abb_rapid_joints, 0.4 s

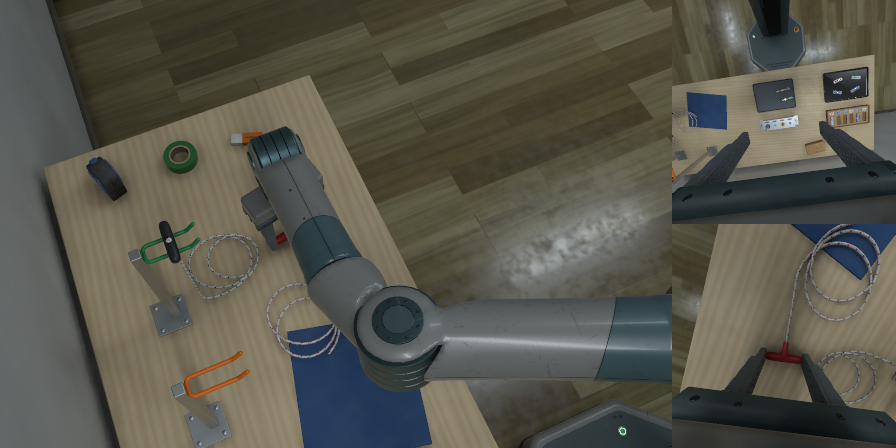R joints 84 19 102 70 92 79 168, 503 -740 816, 0 0 -100, 98 22 0, 64. L joints 127 14 -92 88 -54 98 -104, 522 -6 1247, 0 0 -100, 0 100 0, 128. Torso joints 676. Camera 612 -237 1911, -16 -40 -90, -92 39 -1
T_ROB_R: MoveAbsJ [84.0,19.0,101.6,69.8,92.5,79.0,167.8], vmax, fine, tool0;
T_ROB_R: g_MoveTo 64.0;
T_ROB_L: MoveAbsJ [126.9,13.8,-92.3,87.9,-54.4,97.6,-104.2], vmax, fine, tool0;
T_ROB_L: g_MoveTo 128.0;
Set_torso [675.7];

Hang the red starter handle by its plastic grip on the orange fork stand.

T_ROB_R: MoveAbsJ [87.9,13.7,98.1,79.3,92.8,77.5,158.7], vmax, fine, tool0;
T_ROB_R: g_MoveTo 54.0;
T_ROB_L: MoveAbsJ [126.9,13.9,-92.3,88.0,-54.4,97.6,-104.1], vmax, fine, tool0;
